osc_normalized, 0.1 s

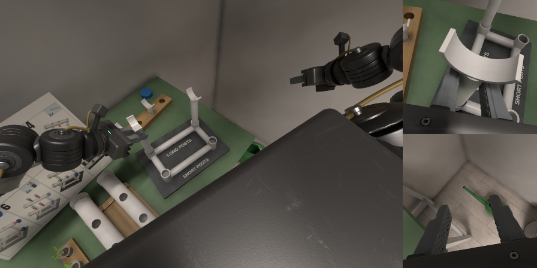R 323 -574 239, 61 -23 -75, -35 -94 0, 48. L 458 -38 182, 20 -76 -62, -97 -26 0, 24. Base. Head -33 59. Camera 108 -37 662, 44 -28 -85, -54 -84 0

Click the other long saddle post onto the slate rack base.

[0.000, 0.000, 0.000, 0.000, 0.000, 0.000, 0.12, -0.002, -0.001, -0.021, 0.000, 0.000, 0.000, 1.00, 0.000, 0.000, 0.000, 0.000, 0.000]
